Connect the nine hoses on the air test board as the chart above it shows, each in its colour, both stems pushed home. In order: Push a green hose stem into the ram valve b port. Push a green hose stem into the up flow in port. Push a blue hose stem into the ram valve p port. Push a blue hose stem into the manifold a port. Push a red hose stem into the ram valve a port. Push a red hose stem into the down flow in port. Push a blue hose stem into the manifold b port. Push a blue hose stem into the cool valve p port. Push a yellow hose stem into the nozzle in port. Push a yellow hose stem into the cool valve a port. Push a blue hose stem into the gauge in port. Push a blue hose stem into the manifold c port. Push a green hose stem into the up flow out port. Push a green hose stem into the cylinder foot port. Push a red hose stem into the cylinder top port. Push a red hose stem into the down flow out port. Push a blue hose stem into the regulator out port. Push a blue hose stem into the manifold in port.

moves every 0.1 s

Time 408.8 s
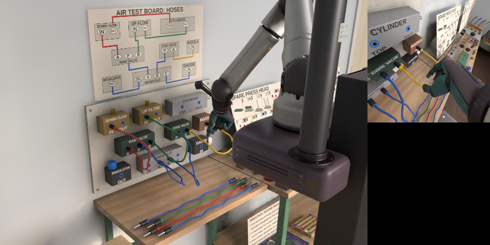C520 R529631583466594508550511586010t515529624i515565625m506543573r490541566l479539559e585509546

R533513473493480484500e504490493
R533514473494480484500e502493495
R531516474495480483500e499496498
R530517475496480483500
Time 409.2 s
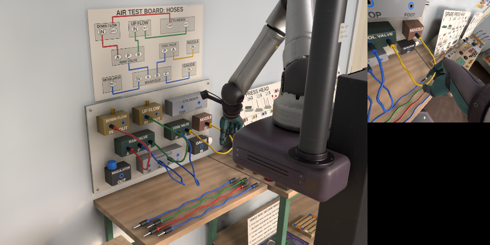C520 R539635575483598496533509594010t515529624i515565625m506544574r490541566l479540559e586507544

R528520477497480483500
R526523478497480483500
R524525481498480483500
R522527483499480483500
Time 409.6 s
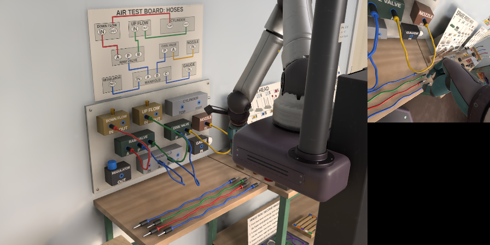C520 R548643568502600492514508599010t515529624i515565625m506544574r490541566l479540559e583508545

R520529485501480483500
R518530486501480483500e484528515
R517531489502480483500
R515530491503480483500
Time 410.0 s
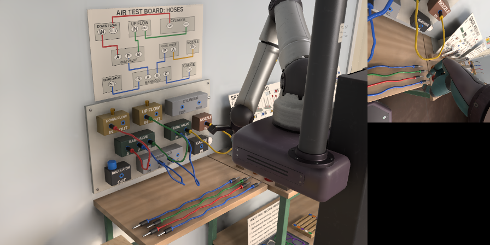C520 R554652565521598496494506600010t515529624i515565625m506544574r490541566l479540559e579516550

R513530493504480483500
R511529494505480484500
R509528496506480484500
R508527498506480484500
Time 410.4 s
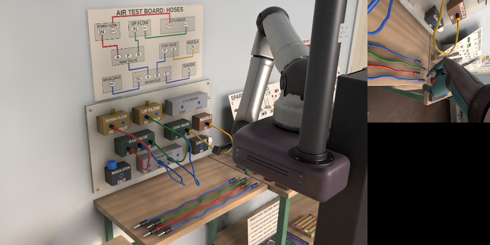C520 R558660564536593505476504597010t515529624i515565625m506544574r490541566l479540559e571526554

R506525501507480484500e472538507
R504524503508480485500e474537506
R501522506509480485500
R499521508509480486500
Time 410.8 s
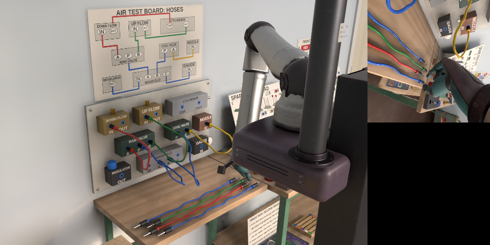C520 R560667565548585521456502590010t515529624i515565625m506544574r490541566l479540559e563538556

R495520513510480486500
R491519519510480487500
R482517530510483489500
R475514539508486492500e477520495
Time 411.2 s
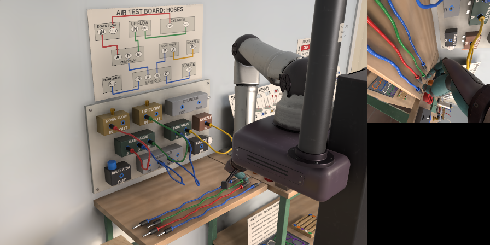C520 R557673573553574542437501578010t515529624i515565625m506544574r490541566l479540559e553548555

R473510541505491495500e484510496
R475506536e489503497
R483503524501498499500e493501498
Re497501499
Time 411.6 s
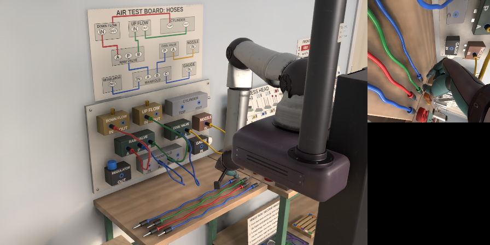C520 R549676584553571547433501574010t515529624i515565625m506544574r490541566l479540559e549550554

hold
R499499501
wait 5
R502500500
hold
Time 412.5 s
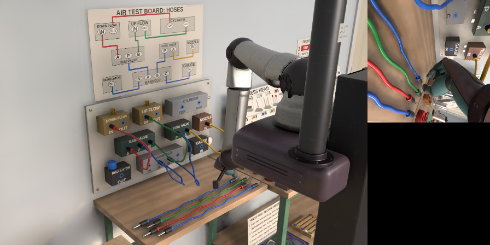C520 R549676585553571547433500574010t515529624i515565625m506544574r490541566l479540559e548550554

hold
hold
hold
R500503499t501504499i501496499
R499507500t501509498i501491498m500500498r500500498l500500499
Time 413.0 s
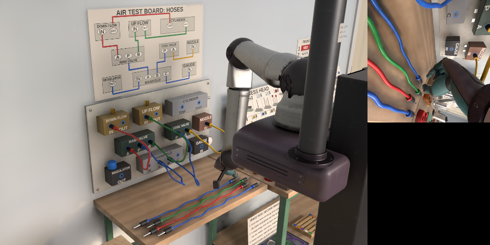C520 R549676585553571547433500574009t515530624i515564625m506544574r490541566l479540559e549550554

R499512500t501504499i501496499m500500499r500499500l500499500
R500515500t500498501i499502501m500500501
R500514499m500500501r500500501l500500501
R500511499i499504501
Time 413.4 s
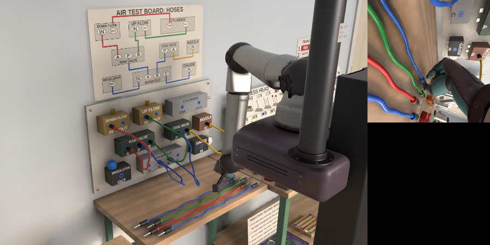C520 R549680585553571547433500574006t515532624i515562625m507544574r490540566l479539559e548554554

Rt500498500
hold
hold
hold
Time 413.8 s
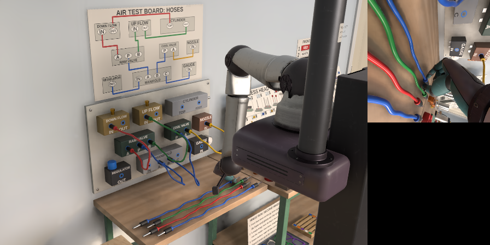C520 R548682585553571547433500574009t515530624i515563625m507544574r490540566l479539560e548556554

hold
Rt500505500i501495500
hold
Ri501495500
